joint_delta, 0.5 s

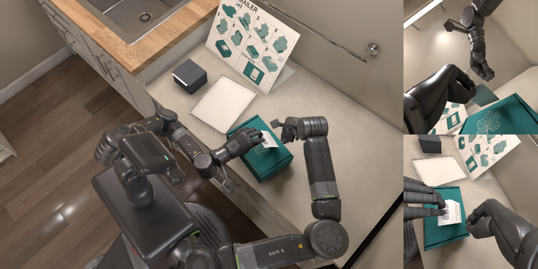R joints 99 31 -84 85 96 -72 13, 534 -71 952, -27 -4 -96, 69 69 -22, 0, tips 15 41 123, 21 51 125, 4 50 125, -12 51 122, -28 53 109. L joints 50 21 -77 128 -43 -86 71, 468 -15 953, 84 -12 -53, -53 7 -85, 0, tips 15 -41 123, 21 -51 126, 4 -54 124, -13 -50 121, -28 -50 109. Torso joints 227. Base. Camera 65 -318 1979, 22 40 -89, 78 -63 -9

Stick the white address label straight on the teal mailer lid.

R507500489500507506499500t500502500i500497499m500499500r500500500l500501500 L461517466472441523551500t501494498i499506498m500502499r500501501l500500500 B500500500
